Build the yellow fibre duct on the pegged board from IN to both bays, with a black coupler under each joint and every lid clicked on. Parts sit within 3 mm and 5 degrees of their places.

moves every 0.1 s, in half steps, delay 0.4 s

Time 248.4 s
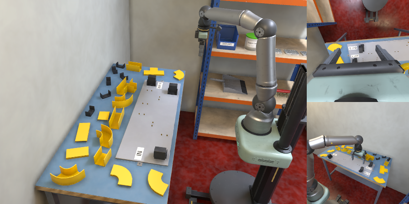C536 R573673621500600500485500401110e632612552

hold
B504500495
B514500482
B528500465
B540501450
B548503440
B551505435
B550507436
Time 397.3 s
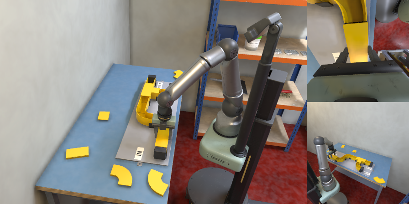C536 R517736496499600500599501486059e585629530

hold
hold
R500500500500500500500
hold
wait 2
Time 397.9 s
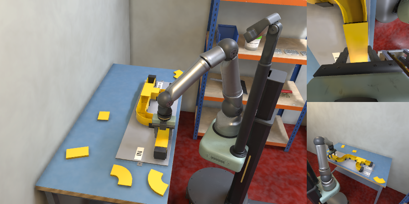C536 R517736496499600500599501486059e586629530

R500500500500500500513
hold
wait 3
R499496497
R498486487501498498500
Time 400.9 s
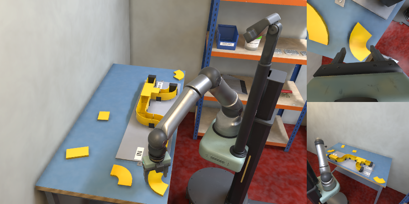C536 R509743437500600500594500534077e564650500

R500526500
R500514500
hold
R500502500498500499460
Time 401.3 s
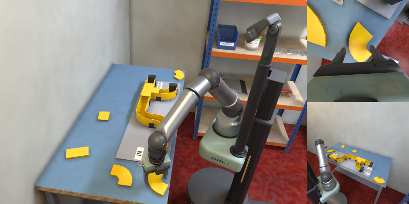C536 R509748437500600500594500534077e562652499

R500500500498500499460
R498500499500500500460
R500500500500500500490
R500496500500500500490
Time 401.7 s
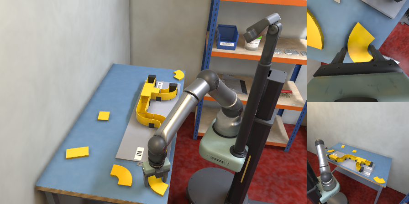C536 R509751437500600500594500534077e562653499

R500488500500500500490
R499474502
R499456508500498500500
R497440520
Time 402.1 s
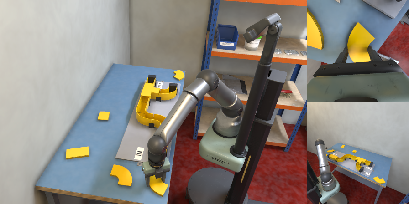C536 R509751437500600500594500534061e562653499

R493432538500498500500
R488432559501496498500
R485442581503494497500
R483460598503492497500
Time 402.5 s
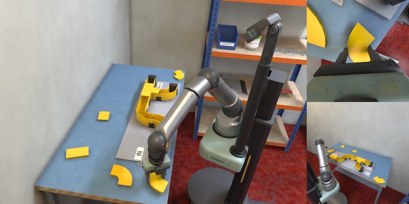C536 R509744438500600500594500535061e564649502

R482478608503490499500
R479490616503492499500
R477498615501492496500e512480544
R477500615501490496500
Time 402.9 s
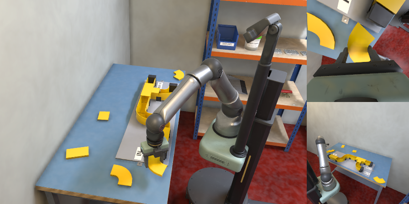C536 R506730453501600501592499539061e568641514

R479500616503490497500
R479500617503492497500
R479500617503492497500
R479500617503492497500
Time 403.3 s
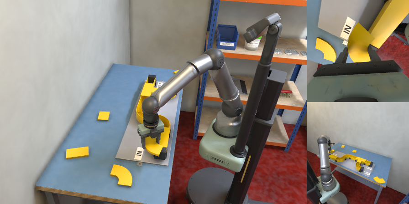C536 R501728479503600501589497545061e571636525

R479498617501492498500
R479500616501492498500
R478500613503490497500
R479504605503492497500
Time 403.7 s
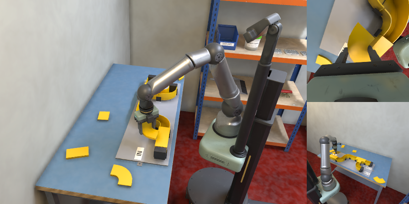C536 R496728505505600504586494551061e571634534

R484510590501494498500
R490512566501494498500
R492512535
R495510513
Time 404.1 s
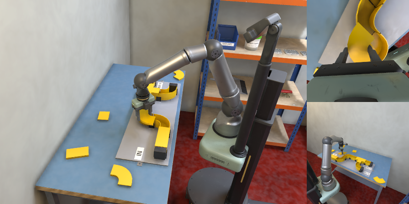C536 R492728530507600505582491557061e569635541

R499504504
hold
R500500500
hold
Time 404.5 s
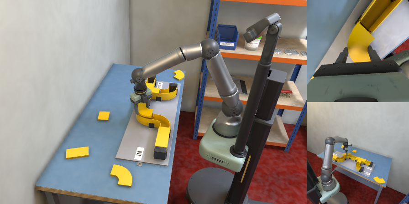C536 R489731542508600505580490559061e567636544

R500502500
R500510500
R500516500499500502500
R500516500
R501512503
R505506504
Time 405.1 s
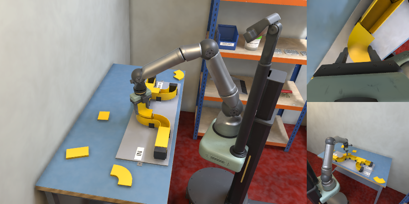C536 R489731543508600506580490559061e567636544

R507500504e504496493
R505500504
R501500503499500502500
R501502503496500505500
